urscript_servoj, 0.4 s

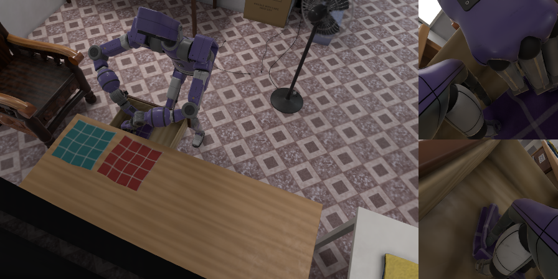R joints 86 61 -86 113 82 -38 -50, 413 -136 686, 17 0 -99, -1 100 0, 13, tips 15 27 124, 15 67 125, 6 44 74, -10 40 66. L joints 87 10 -77 77 64 -50 -32, 504 -134 684, 17 1 -98, -1 100 1, 14, tips 15 -26 124, 15 -67 125, 6 -43 74, -10 -40 66. Torso joints 328. Base. Camera 1186 679 2184, -48 -19 -86, -39 92 1
servoj([1.4938, 1.0560, -1.4976, 1.9708, 1.4397, -0.6545, -0.8810]) # right
rq_move(219) # right
set_thumb([0.015, 0.027, 0.124]) # right
set_index([0.015, 0.067, 0.125]) # right
set_middle([0.006, 0.044, 0.074]) # right
set_ring([-0.010, 0.040, 0.066]) # right
servoj([1.5135, 0.1692, -1.3505, 1.3456, 1.1099, -0.8754, -0.5617]) # left
rq_move(218) # left
set_thumb([0.015, -0.026, 0.124]) # left
set_index([0.015, -0.067, 0.125]) # left
set_middle([0.006, -0.043, 0.074]) # left
set_ring([-0.010, -0.040, 0.066]) # left
set_torso([0.328])
set_base([0.000, 0.000, 0.0000])

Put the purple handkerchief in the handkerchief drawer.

servoj([1.5728, 1.1155, -1.4769, 2.0719, 1.4732, -0.7238, -0.8215]) # right
set_index([0.015, 0.066, 0.125]) # right
set_ring([-0.010, 0.040, 0.065]) # right
servoj([1.5632, 0.1995, -1.3174, 1.4750, 1.0912, -0.9649, -0.4454]) # left
rq_move(217) # left
set_middle([0.006, -0.044, 0.074]) # left
